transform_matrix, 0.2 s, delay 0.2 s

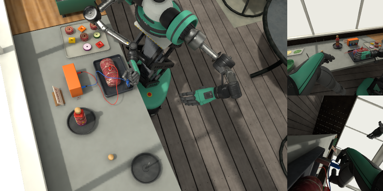R 419 164 85, 94 12 -31, -11 99 4, 12, tips 18 28 107, 17 66 107, 6 43 73, -10 41 64, -22 40 57. L 298 500 306, -13 -53 -83, -95 30 -4, 96, tips 15 12 123, 21 -106 124, 4 -106 125, -13 -107 122, -28 -104 102. Base. Camera 947 648 1422, -37 -24 -90, -71 70 10
right matrix: -0.314 -0.111 0.943 0.419 0.002 0.993 0.117 0.164 -0.949 0.038 -0.312 0.085; gripper: 0.012; thumb: 0.018 0.028 0.107; index: 0.017 0.066 0.107; middle: 0.006 0.043 0.073; ring: -0.010 0.041 0.064; little: -0.022 0.040 0.057
left matrix: -0.277 -0.952 -0.131 0.298 -0.789 0.303 -0.535 0.500 0.549 -0.044 -0.835 0.306; gripper: 0.096; thumb: 0.015 0.012 0.123; index: 0.021 -0.106 0.124; middle: 0.004 -0.106 0.125; ring: -0.013 -0.107 0.122; little: -0.028 -0.104 0.102
base: 0.000 0.000 0.000

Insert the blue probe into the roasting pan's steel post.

right matrix: -0.325 -0.102 0.940 0.385 0.010 0.994 0.112 0.159 -0.945 0.046 -0.322 0.109; gripper: 0.011; ring: -0.010 0.040 0.066; little: -0.021 0.039 0.059
left matrix: -0.277 -0.952 -0.132 0.298 -0.789 0.303 -0.535 0.500 0.549 -0.044 -0.835 0.306
